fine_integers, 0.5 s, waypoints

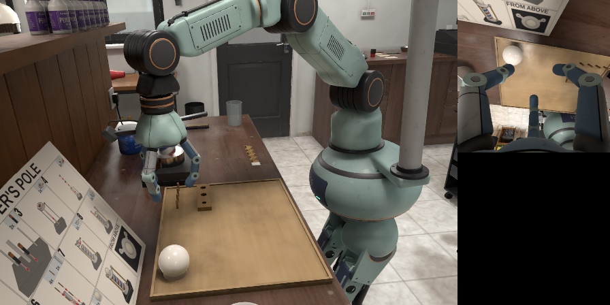R 526 353 173, 0 0 -100, -35 -94 0, 72, tips 0 -44 147, 38 21 146, -38 22 147. Base. Camera 454 982 494, -8 -92 -39, -99 10 -3
52590,35314,17320,-30906,5588,-15,7191,0,-4427,14653,3806,2144,14611,-3787,2224,14680,0,0,0

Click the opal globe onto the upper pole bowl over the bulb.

52102,41808,10499,-30987,4639,-48,7225,0,-4447,14629,3809,2156,14604,-3764,2307,14646,-2,8,0
